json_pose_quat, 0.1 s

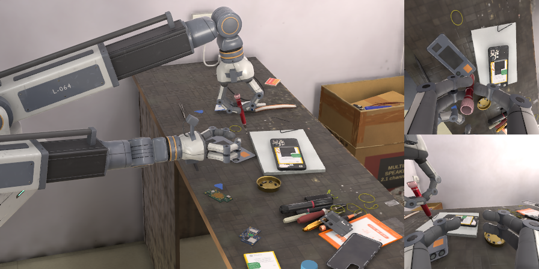R 596 376 107, 84 54 0, 54 -84 0, 34, tips 0 -26 129, 12 25 131, -12 26 131. L 576 494 130, 17 7 -98, 97 16 18, 0, tips 0 11 129, 12 -6 130, -12 -7 130. Camera 944 -1046 875, -26 85 -46, 95 30 1
{"right": {"position": [0.596, 0.376, 0.107], "rotation": [0.200, -0.677, -0.198, -0.680], "gripper": 0.034, "thumb": [0.000, -0.026, 0.129], "index": [0.012, 0.025, 0.131], "middle": [-0.012, 0.026, 0.131]}, "left": {"position": [0.576, 0.494, 0.130], "rotation": [0.043, 0.644, 0.759, 0.085], "gripper": 0.000, "thumb": [0.000, 0.011, 0.129], "index": [0.012, -0.006, 0.130], "middle": [-0.012, -0.007, 0.130]}}

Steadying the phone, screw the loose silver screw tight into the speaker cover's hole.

{"left": {"position": [0.623, 0.479, 0.138], "rotation": [0.045, 0.644, 0.759, 0.085], "thumb": [0.000, 0.008, 0.128], "index": [0.012, -0.005, 0.130], "middle": [-0.012, -0.005, 0.129]}}
